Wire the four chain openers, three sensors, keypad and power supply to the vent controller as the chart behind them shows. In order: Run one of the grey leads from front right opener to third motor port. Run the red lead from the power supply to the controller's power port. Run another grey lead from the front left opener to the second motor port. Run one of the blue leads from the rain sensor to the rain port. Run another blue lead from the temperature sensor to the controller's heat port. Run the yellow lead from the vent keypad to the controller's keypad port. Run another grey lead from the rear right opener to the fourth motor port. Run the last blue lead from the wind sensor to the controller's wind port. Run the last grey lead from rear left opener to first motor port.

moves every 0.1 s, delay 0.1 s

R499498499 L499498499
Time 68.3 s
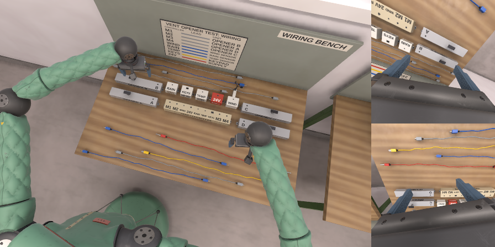C574 R560749297500600500400500504110e587712174 L438753384500600500400500504110e324714332

R499497499 L499497499
R499494499e503501507 L499494498e508499501
R498489498e503496507 L499489498e507493501
R498483498e503491507 L499483498e508488501
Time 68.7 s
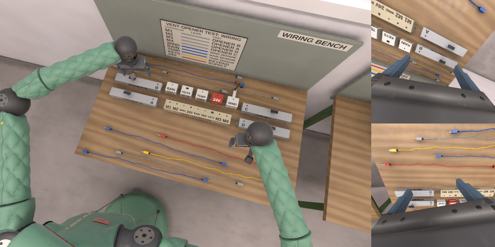C574 R560747297500600500400500504110e587711174 L438751384500600500400500504110e324713331

R499480498e503488508 L498480499e508486501
R499476499e503487509 L499477499e508483501
R499472499e503486509 L499473499e509480501
R499474499e503487509 L499474499e509482501
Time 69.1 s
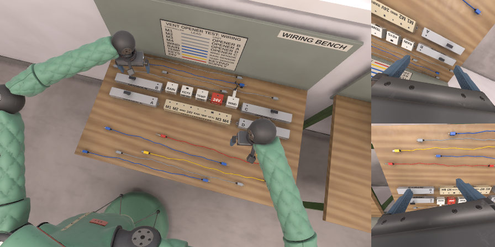C574 R560738297500600500400500504110e587704174 L438742384500600500400500504110e324705331

R499477499e503488509 L499477499e508483501
R499480499e503487508 L499480499e508484502
R499477499e503485508 L499478499e508482502
R498476498e503484508 L499477498e508482501
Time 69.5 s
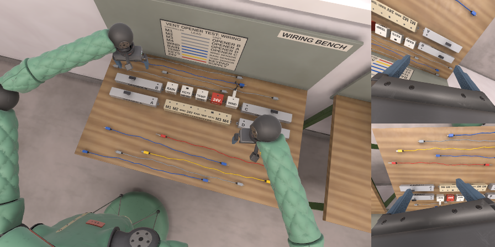C574 R560729297500600500400500504110e587695174 L438733384500600500400500504110e324696331

R498476498e503485508 L498476498e508481501
R499478498e503486508 L498478498e508483501
R499477499e503486508 L499477499e509482501
R499478499e503487509 L499478499e509483501
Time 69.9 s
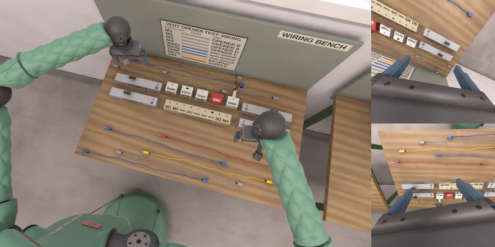C574 R560720297500600500400500504110e587686174 L438723384500600500400500504110e324687331

R499479499e503487508 L499479499e509484502
R499479498e503487508 L499479499e508484502
R499476498e503485508 L499477499e508481501
R498476498e503485509 L498476498e508481501
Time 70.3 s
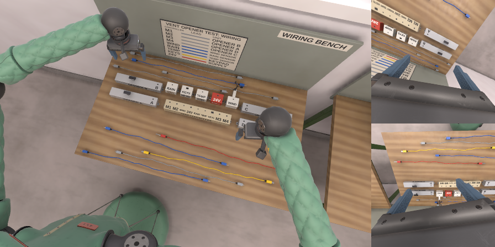C574 R560711297500600500400500504110e587677174 L438714384500600500400500504110e324678331

R498477498e503486509 L498477498e508483501
R499477499e503486509 L499477499e509483501
R499479499e503487509 L499479499e509483501
R499480499e503488509 L499480499e509484502
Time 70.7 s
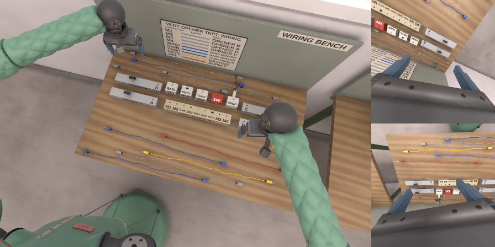C574 R560701297500600500400500504110e587667174 L438705384500600500400500504110e324668331

R499478499e503486509 L499478499e509483502
R498475498e503485509 L498476498e509481501
R498478498e503487509 L498479498e509483501
R499480498e503489509 L498480498e509485502
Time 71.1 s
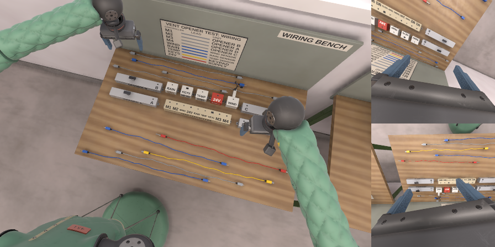C574 R560692297500600500400500504110e587658174 L438696384500600500400500504110e324659331

R499482498e503488509 L499482499e509486502
R499485499e503487508 L499485499e509487502
R499491499e503495509 L499491499e509493502
hold
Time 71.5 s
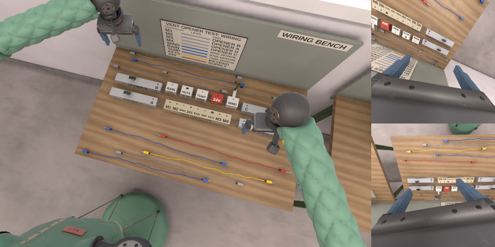C574 R560686297500600500400500504110e587650174 L438690384500600500400500504110e323652331

R498497498
hold
L498497498
hold
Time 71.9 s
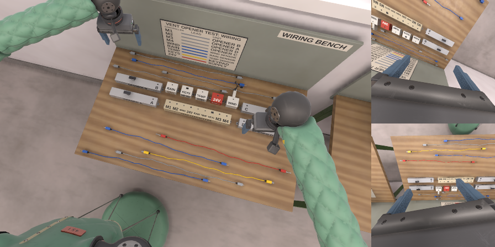C574 R560686297500600500400500504110e587649174 L438690385500600500400500504110e323651332

hold
B500497499
B501492497
B502487495
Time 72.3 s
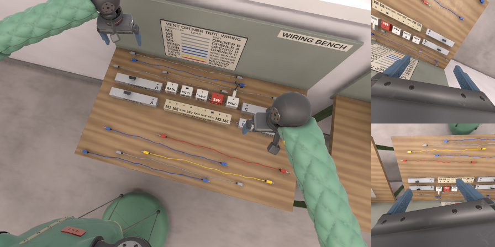C574 R561686296500600500400500504110e587648173 L439690384500600500400500504110e324651332

B503481492
B503476490
B503471488
B504467487
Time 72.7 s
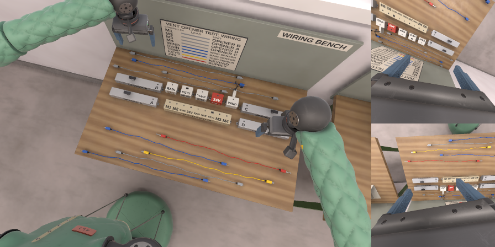C574 R573686293500600500400500507110e595648169 L454690384500600500400500507110e336651334

B505464485
B505460484
B505458483
B505457482
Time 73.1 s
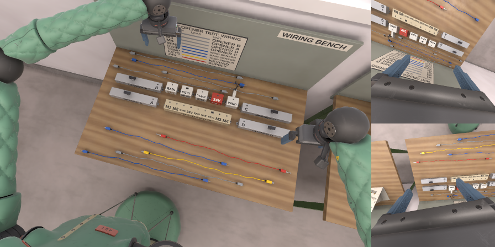C574 R594686286500600500401500511110e610648162 L479690382500600500401500511110e358651337

B505456482
B506455482
B506456482
B505458483
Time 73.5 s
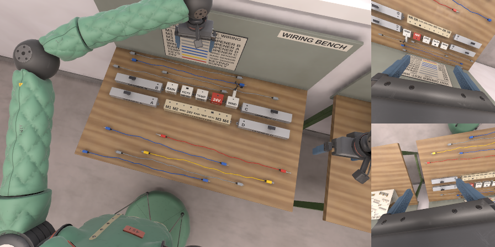C574 R619686276500600500401500517110e627648152 L509689379500600500401500516110e385651341

B504461484
B504463484
B504467486
B504471489
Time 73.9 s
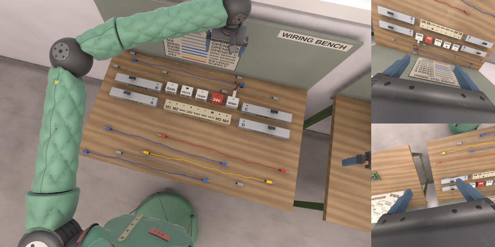C574 R640686267500600500402500521110e643648142 L535690374500600500402500521110e409651342

B503476490
B502482492
B502486494
B501492497
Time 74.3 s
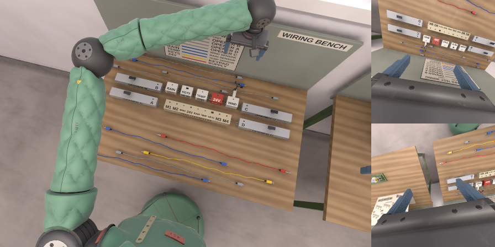C574 R652686261500600500403500524110e652649135 L550690371500600500403500524110e425651343

hold
hold
hold
hold
